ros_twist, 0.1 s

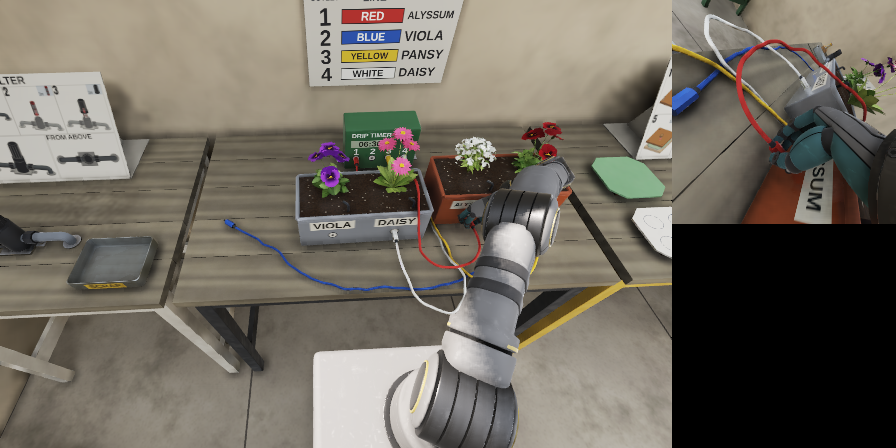R 497 -227 886, 17 1 -99, -4 100 0, 9, tips 11 28 104, 20 49 105, 5 51 104. Base. Head -3 53. Camera 14 154 1557, 60 -3 -80, -5 -100 0

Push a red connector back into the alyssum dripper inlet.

twist: {linear: {x: 0.000, y: 0.000, z: 0.000}, angular: {x: 0.00, y: 0.00, z: 0.00}}
gripper: {position: 0.000}
thumb: {thumb_x: 0.000, thumb_y: 0.000, thumb_z: 0.000}
index: {index_x: 0.000, index_y: 0.000, index_z: 0.000}
middle: {middle_x: 0.000, middle_y: 0.000, middle_z: 0.000}
cmd_vel: {linear: {x: 0.000, y: 0.000}, angular: {z: 0.00}}
head: {pan: 0.00, tilt: 0.00}
